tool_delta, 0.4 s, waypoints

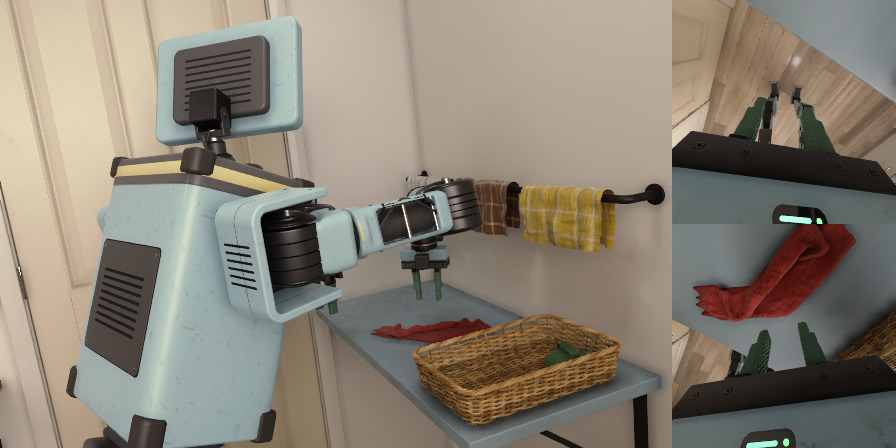R 178 431 1291, 0 100 -1, 93 0 -36, 38. L -76 410 1235, 1 100 0, 58 0 -81, 49. Base. Camera 1352, -2 17 98, 99 13 0

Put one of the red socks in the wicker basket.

R519439520500501512500 L500499500499500500500 B501500500
